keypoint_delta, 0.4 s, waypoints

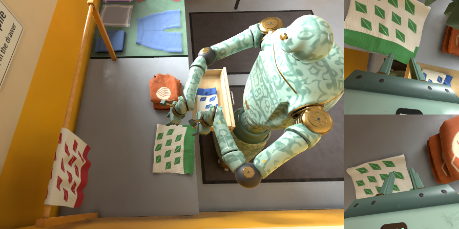R -28 984 412, -40 91 0, 6 3 100, 40. L 109 1000 363, -37 93 -2, -2 1 100, 42. Base. Camera 1896, -1 91 41, 100 1 0

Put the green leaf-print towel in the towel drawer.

R496500499502501497498499507 L502500510500500500500500500 B500500500
